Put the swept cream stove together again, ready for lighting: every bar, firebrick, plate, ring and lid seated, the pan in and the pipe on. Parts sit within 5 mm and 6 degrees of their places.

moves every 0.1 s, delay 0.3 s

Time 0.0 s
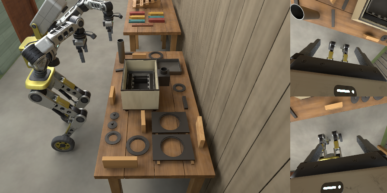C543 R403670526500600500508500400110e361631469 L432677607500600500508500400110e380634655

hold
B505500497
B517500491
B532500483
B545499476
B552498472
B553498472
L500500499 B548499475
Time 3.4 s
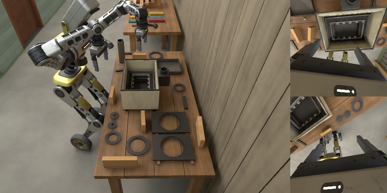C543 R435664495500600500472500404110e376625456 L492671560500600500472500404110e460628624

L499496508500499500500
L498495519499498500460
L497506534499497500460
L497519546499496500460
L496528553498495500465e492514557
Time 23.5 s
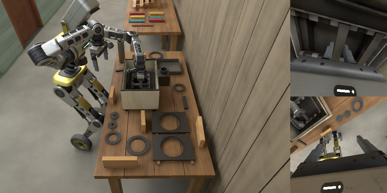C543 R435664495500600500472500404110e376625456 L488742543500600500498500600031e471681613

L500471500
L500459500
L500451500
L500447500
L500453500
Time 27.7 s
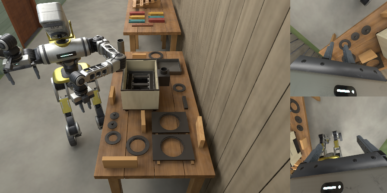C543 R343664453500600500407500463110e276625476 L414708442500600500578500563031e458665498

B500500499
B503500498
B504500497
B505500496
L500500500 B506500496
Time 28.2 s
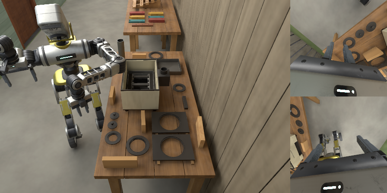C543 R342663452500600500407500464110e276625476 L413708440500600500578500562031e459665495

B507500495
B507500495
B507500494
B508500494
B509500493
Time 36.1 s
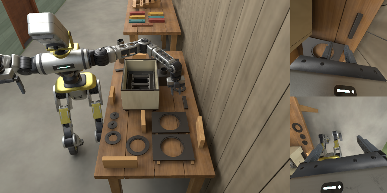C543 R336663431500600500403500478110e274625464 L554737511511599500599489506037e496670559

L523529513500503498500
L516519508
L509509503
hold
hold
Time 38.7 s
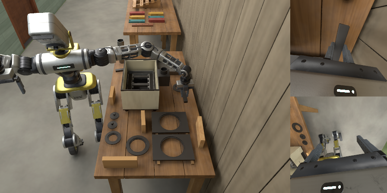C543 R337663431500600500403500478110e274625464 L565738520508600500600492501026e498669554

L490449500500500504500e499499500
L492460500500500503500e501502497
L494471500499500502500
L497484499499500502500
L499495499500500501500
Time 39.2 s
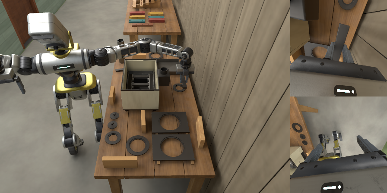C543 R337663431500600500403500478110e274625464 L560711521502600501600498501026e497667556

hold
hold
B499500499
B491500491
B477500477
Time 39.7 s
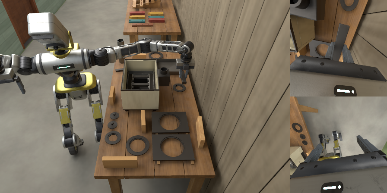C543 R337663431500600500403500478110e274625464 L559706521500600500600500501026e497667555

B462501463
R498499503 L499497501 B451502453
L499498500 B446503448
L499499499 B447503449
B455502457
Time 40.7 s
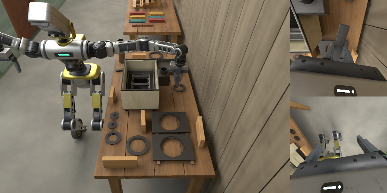C543 R311663478500600499400500502110e258625525 L548706511500600500597500477026e497667559

R499501498 B542500501
B551500500
B557500500
B560500500
B560500500
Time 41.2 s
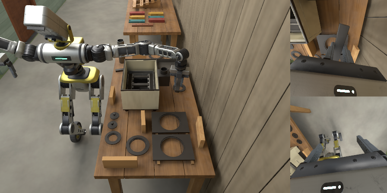C543 R311663457500600500400500501110e258625506 L548706491500600500597500477026e497667542

B556500500
B549500500
B539500500
B527500500
B513500500
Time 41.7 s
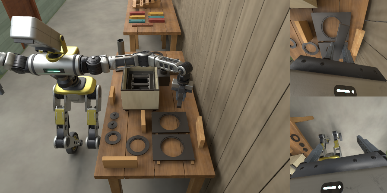C543 R311664426500600500400500501110e258625475 L548706460500600500597500477026e496667510

B503500502
B498500507
B497500513
B497500520
R500500500 B498500527
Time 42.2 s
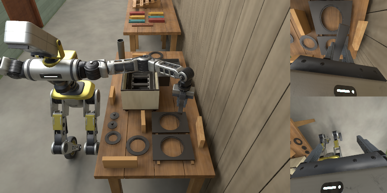C543 R312663420500600500400500500110e258625467 L548706458500600500598500479026e496667504

L500499501 B497500534
L500499501 B496500539
B495500545
R500500500 L500498501 B494500551
B493499556
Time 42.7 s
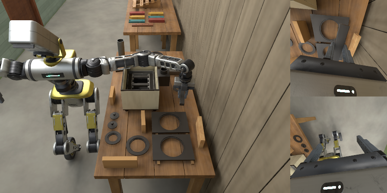C543 R323663416500600500401500488110e263625457 L553706483500600500600500491026e495667521

B492499560
B492499565
R500500500 B492500569
B492500573
L499499501 B491499576
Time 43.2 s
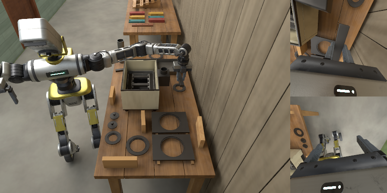C543 R343663412500600500406500466110e276625439 L552706530500600500599500514026e488667552

L499498501 B490499579
B490499580
B490499582
B490499583
B490500584
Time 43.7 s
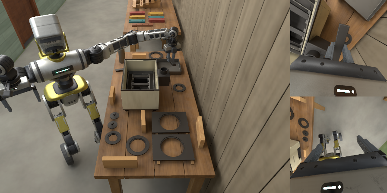C543 R371663414500600500420500439110e298625420 L536706588500600500591500542026e468667590

B490500584
R500500500 B490499583
B490499581
B490499580
B491499578
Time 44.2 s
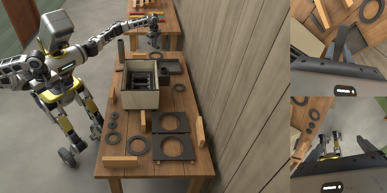C543 R398663426500600500444500417110e327625408 L500706643500600500572500569026e435667623

B491499575
B491500572
B492500569
B493499564
B493499559
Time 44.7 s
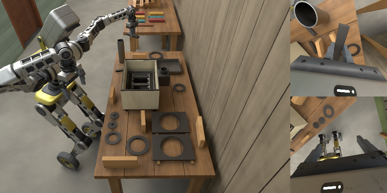C543 R417663441500600500467500406110e356625406 L458706677500600500552500585026e397667643

B493500554
L500499500 B494500550
L501499499 B495500544
B496500538
R499500499 B496500531
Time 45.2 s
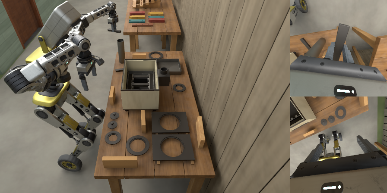C543 R430663459500600500491500400110e378625409 L414706698500600500530500595026e365667650

R499500499 B497500525
L501498500 B497500519
B498500512
R500500499 L501499499 B499500505
hold
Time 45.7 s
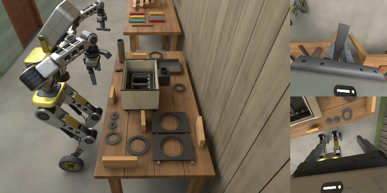C543 R434663467500600500501500400110e389625413 L395706703500600500520500598026e349667651

hold
hold
hold
L503492492
L508487483
L516488468500499500500
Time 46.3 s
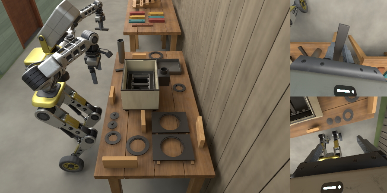C543 R434663467500600500501500400110e389625413 L394706703500600500520500598026e348667651

L523492455500498500500
L526496447499498501500
L528499443
L529500441499498500500e506504502
L529501440499498500500
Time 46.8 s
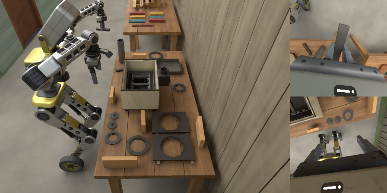C543 R434663467500600500501500400110e389625413 L404702685499600500518500598026e344667650

L529501441499498500500
L529501441499498500500
L530501441499498500500
L530501441499498501500
L530500441499498501500
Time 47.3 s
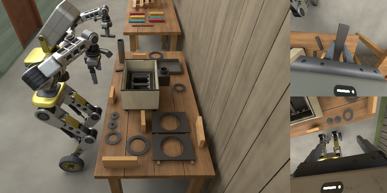C543 R434663467500600500501500400110e389625413 L418703656499600500515501599026e351668651

L529500441499498500500
L529501442499498500500
L529501442499498500500e552502490
Re500499499 L529501442500498500500e553500485
L528501442500498500500e555501480
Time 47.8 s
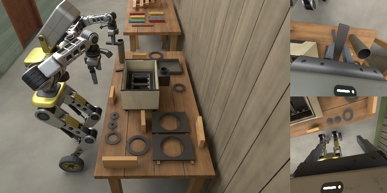C543 R434663467500600500501500400110e389625413 L434704624498600498511502599026e375669651

L528501442499498500500e554502474
L529500442499498500500e552499470
L529500442499498500500e550499464
Re499501500 L529501442499498500500e545493461
L529501442500498500500e540488458
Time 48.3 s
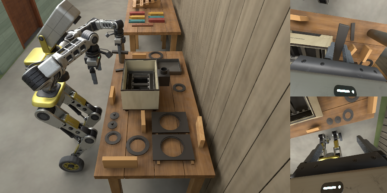C543 R435663467500600500501500400110e389625413 L450705592497600498507503600026e404670639

L529500443500498500500e538490452
L529501442499498500500e532495451
L529504442499498500500
L529508443
L528513445499499500500
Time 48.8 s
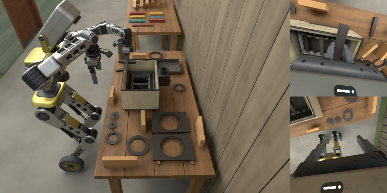C543 R434663467500600500501500400110e389625413 L467706560496600497503503600026e426666614

L526523449499498500500
L524533454
L519540463500499499500
L515542473
L511534484499499500500
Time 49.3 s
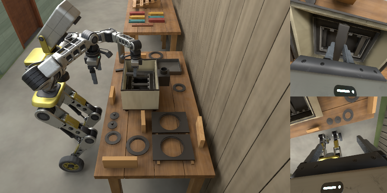C543 R435663467500600500501500400110e389625413 L481715530495600496500504600026e436669582

L506524491
L503512497
hold
hold
hold
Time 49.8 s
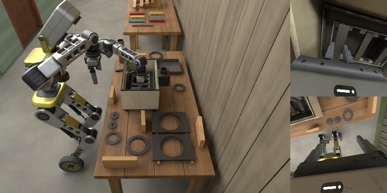C543 R435663467500600500501500400110e389625413 L487734519495600496498504600026e435676568

L501504501501500500500
L501508501502500499500
L502507501500500499500
L504502500498500499500
L503503501497500497500
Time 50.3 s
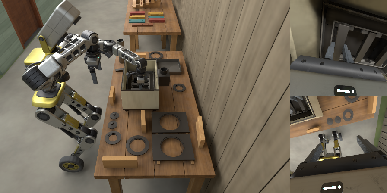C543 R435663467500600500501500400110e389625413 L488736519495600497498503600026e435677567

L501506500496500495500
L500505503
L500501504500500499500
L500501502505500500500
L500504500510500500500
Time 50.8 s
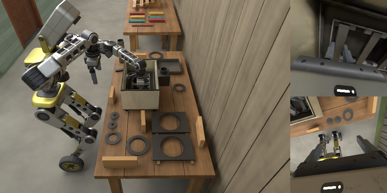C543 R434663467500600500501500400110e389625413 L488739519500600493499507600026e435680573

L500506500
L500505500
hold
hold
hold
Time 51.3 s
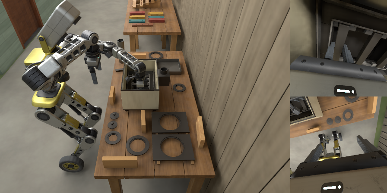C543 R435663467500600500501500400110e389625413 L488741520500600501498499600026e435680567

L500500500501500500510
L500500500501500500505
hold
hold
L499494500
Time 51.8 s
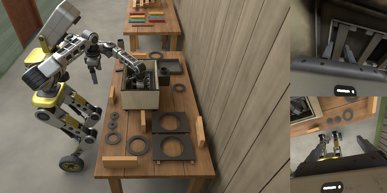C543 R434663467500600500501500400110e389625413 L488741520500600502498498600031e435680567

L500483500
L500469504
L499457509500501500500
L497455523500502500504
L495462541500503500500
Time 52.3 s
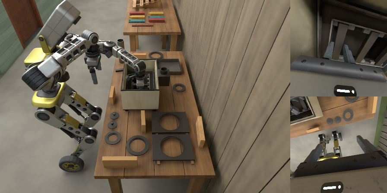C543 R434663467500600500501500400110e389625413 L488734520500600502498498600031e435676568

L494472555499503500500
L493481561499504501500
L493486563500504501500
L493488563500504501500
L493488563500504500500
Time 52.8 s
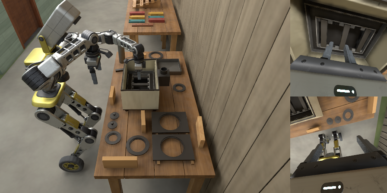C543 R434663467500600500501500400110e389625413 L485716543501600501504499600035e434667594

L493488563500504500500
L493488563500504500500
L493489563500504501500
L493498562500504501500
L493511559500503500500
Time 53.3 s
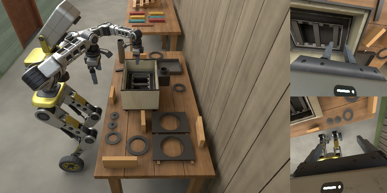C543 R434663467500600500501500400110e389625413 L481708581501600501512499599035e423666619

L494529548500503500500
L497547531
L499560516501501500500
L499564507
L500562503
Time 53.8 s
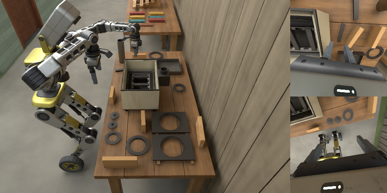C543 R434663467500600500501500400110e389625413 L478719605501600500517500598035e411671633

L500557500
L500547499
L500534500e503510495
L500520500
hold
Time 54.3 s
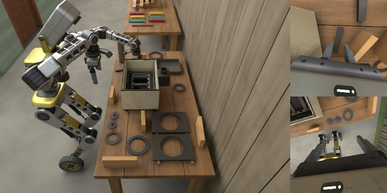C543 R434663467500600500501500400110e389625413 L478751607500600501518499598035e411683632

L500501500
hold
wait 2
L500509500
L500517500499500501500
L500519500
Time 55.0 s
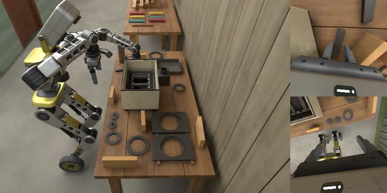C543 R434663467500600500501500400110e389625413 L478756607501600501518499598035e411684631

L501515499
L500509500
L500502500500500500465
hold
hold
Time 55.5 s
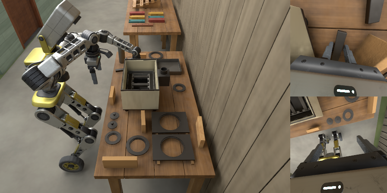C543 R434663467500600500501500400110e389625413 L478764607500600500518500598035e412688629

hold
L500498500
L500489500
L500476500
L501461500
L501449500
